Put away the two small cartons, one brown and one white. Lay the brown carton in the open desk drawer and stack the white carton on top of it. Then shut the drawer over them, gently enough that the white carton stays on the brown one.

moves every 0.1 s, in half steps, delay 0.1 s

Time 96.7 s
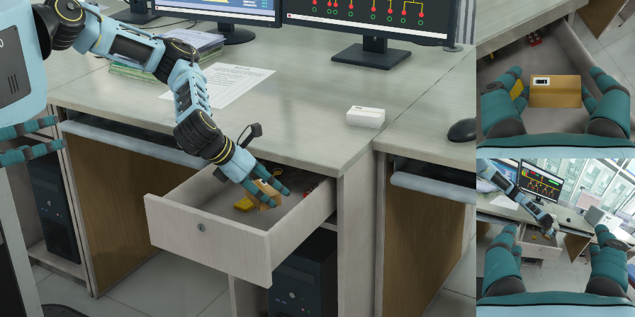C528 R413611495572507570567464435112t519434631i519566631m481566631r481434631e306643467 L501689572559576527541501409098t519557631i519443631m481454633r481545633e454632630

L496542501e504500492
L497520503
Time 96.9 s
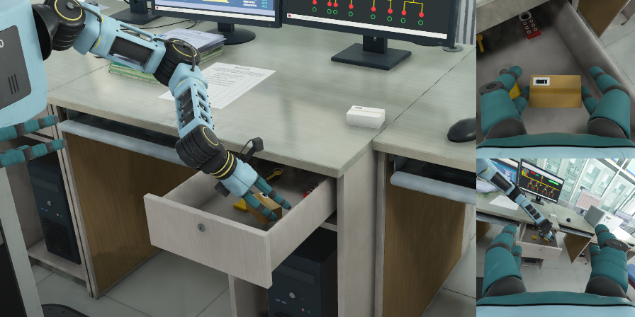C528 R413611495572507570567464435112t519434631i519566631m481566631r481434631e306643467 L501695572559576527542500409098t519557631i519443631m481454633r481545633e454632629

hold
hold
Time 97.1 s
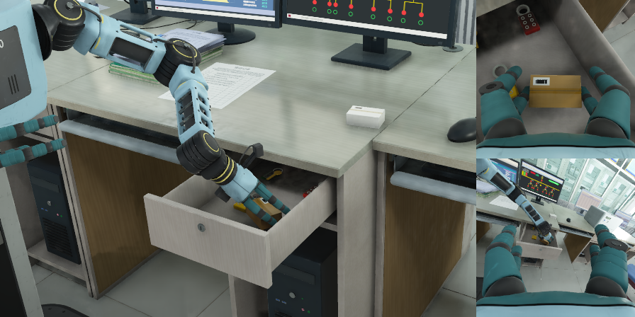C528 R413611495571507570567464435112t519434631i519566631m481566631r481434631e306643467 L501696572559576527542500409098t519557631i519443631m481454633r481545633e454632629

L498498501
hold
